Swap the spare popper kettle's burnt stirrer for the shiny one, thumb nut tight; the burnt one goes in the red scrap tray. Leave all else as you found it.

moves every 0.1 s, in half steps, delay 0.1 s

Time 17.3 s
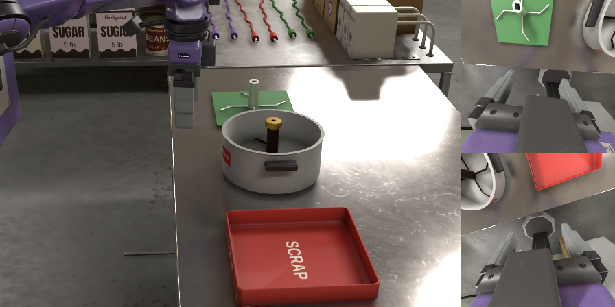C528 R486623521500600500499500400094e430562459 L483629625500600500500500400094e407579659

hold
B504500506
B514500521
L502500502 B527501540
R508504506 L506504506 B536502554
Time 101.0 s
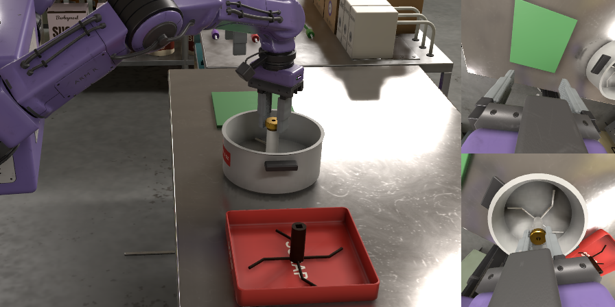C528 R524652569500600500583500444030e471576507 L504636640500600500520500402094e422575657

hold
hold
hold
R500500498500496500524
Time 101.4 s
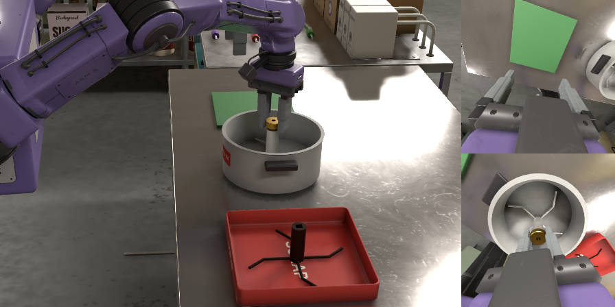C528 R524652569500600500588500452030e471577507 L504636640500600500520500402094e422575657

hold
hold
hold
R500488500
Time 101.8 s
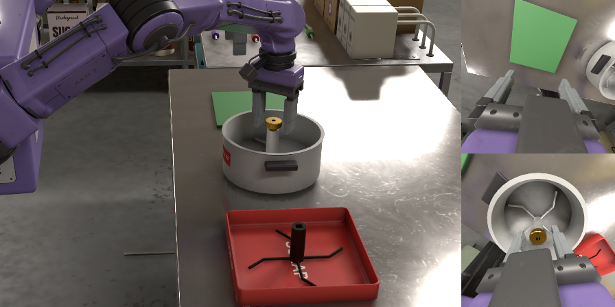C528 R524652569500600500589500454054e472577506 L504636640500600500520500402094e422575657

R500468500
R498442500
R496416496
R490408484500500500540
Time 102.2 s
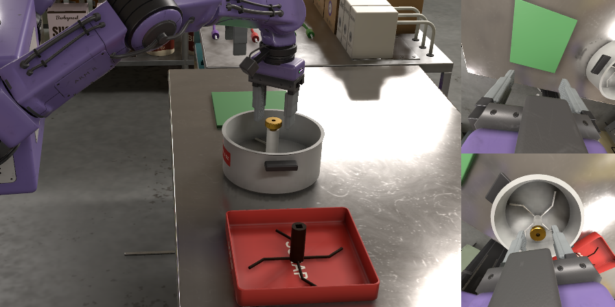C528 R524646569500600500589500454054e470574506 L504636640500600500520500402094e422575657

R479414462
R467438435
R457464417
R455484415e467448417
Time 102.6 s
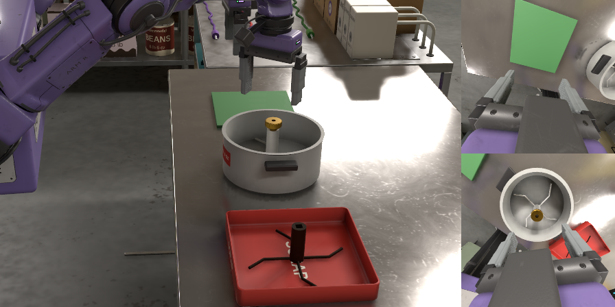C528 R521633564500600500589500454094e466567500 L504636640500600500520500402094e422575657

R461496425
R473500448
R486502472
hold
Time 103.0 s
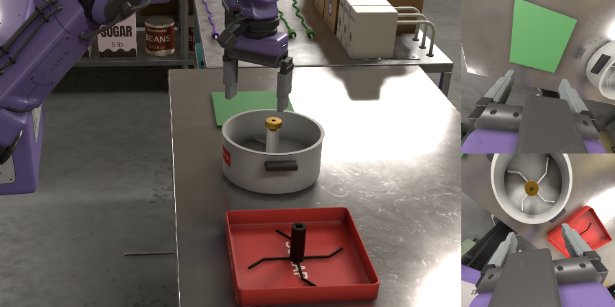C528 R514631550500600501589500454094e461559487 L503636640500600500520500402094e422575657

hold
hold
R498500500
hold
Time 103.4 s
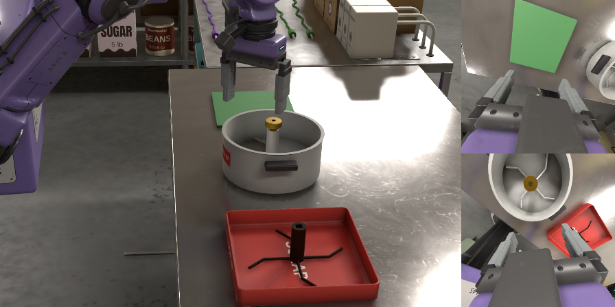C528 R514631549500600500589500454094e461559486 L504636640500600500520500402094e422575657

hold
hold
hold
hold
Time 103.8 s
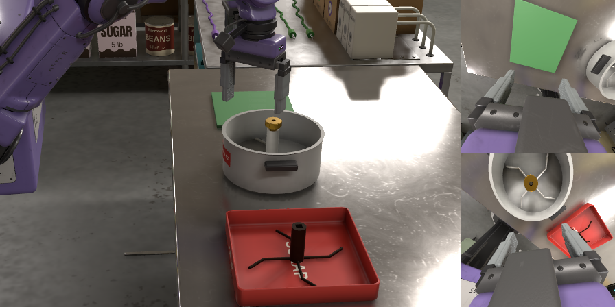C528 R513631549500600500589500454094e461559486 L504636640500600500520500402094e422575657

hold
hold
hold
hold
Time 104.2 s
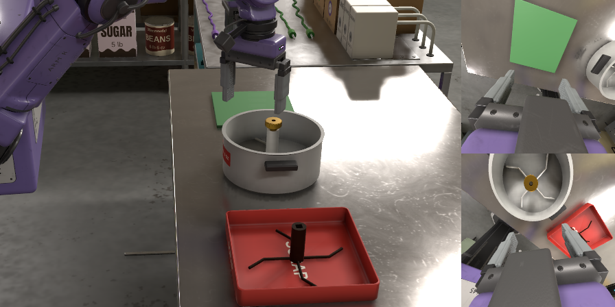C528 R513631549500600500589500454094e461559486 L504636640500600500520500402094e422575657

done
